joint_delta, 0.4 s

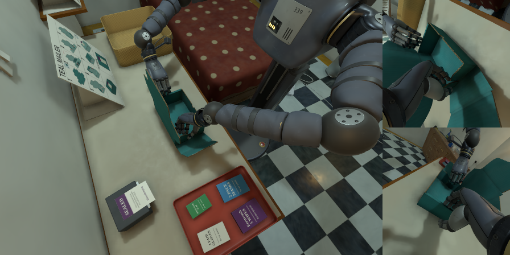R joints 54 50 -67 84 114 -60 -73, 519 -183 885, 2 20 -98, 4 98 20, 44, tips 15 17 124, 21 76 125, 4 76 126, -12 77 122, -28 79 110. L joints 90 29 -120 95 77 -29 -28, 540 62 859, 39 17 -91, 6 98 21, 16, tips 15 -31 124, 22 -63 126, 4 -62 125, -13 -63 122, -27 -61 109. Torso joints 730. Camera 714 338 1513, -27 -39 -88, -85 52 3

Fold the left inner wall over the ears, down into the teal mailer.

R504490488490483501512501t500500500i501500501m499501499r500500500l500500500 L496609627506803415265518t500511500i499490499m500488500r500489500l500485500 T497
